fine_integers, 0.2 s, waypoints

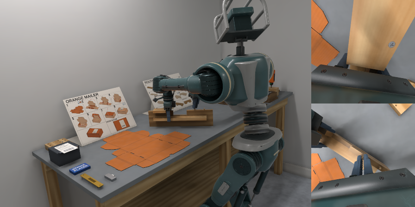R 407 -123 135, 34 -7 -94, -20 -98 0, 6. L 535 -15 62, 0 0 -100, 56 -83 0, 58. Base. Camera -598 1180 590, 70 -67 -25, -70 -71 -8
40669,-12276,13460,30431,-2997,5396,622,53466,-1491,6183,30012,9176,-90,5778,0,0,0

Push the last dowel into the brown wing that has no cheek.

40733,-12337,13300,30417,-2985,5322,2022,53557,-1481,6085,30017,9198,-176,1793,2,-7,0
